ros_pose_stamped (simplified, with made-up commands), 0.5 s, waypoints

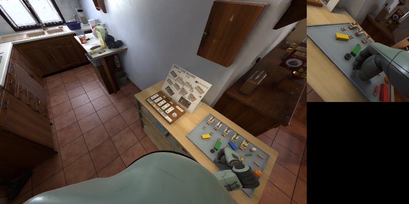R 390 -349 851, 0 0 -100, 95 -30 0, 17, tips 20 36 148, 31 71 149, 8 73 150, -14 50 71. Base. Camera 104 24 1614, 62 21 -76, 32 -95 0
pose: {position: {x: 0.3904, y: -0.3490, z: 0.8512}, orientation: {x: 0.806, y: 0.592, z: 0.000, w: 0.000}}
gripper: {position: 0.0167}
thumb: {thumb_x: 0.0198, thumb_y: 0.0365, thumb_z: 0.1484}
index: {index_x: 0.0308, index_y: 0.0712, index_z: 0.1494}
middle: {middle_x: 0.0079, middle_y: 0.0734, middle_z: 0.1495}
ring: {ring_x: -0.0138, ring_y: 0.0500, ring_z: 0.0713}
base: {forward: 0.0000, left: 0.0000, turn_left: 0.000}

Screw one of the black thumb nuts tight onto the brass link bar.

pose: {position: {x: 0.4126, y: -0.3206, z: 0.8912}, orientation: {x: 0.806, y: 0.591, z: 0.000, w: 0.000}}
gripper: {position: 0.0017}
thumb: {thumb_x: 0.0209, thumb_y: 0.0516, thumb_z: 0.1444}
index: {index_x: 0.0297, index_y: 0.0651, index_z: 0.1475}
middle: {middle_x: 0.0075, middle_y: 0.0666, middle_z: 0.1468}
ring: {ring_x: -0.0138, ring_y: 0.0514, ring_z: 0.0674}
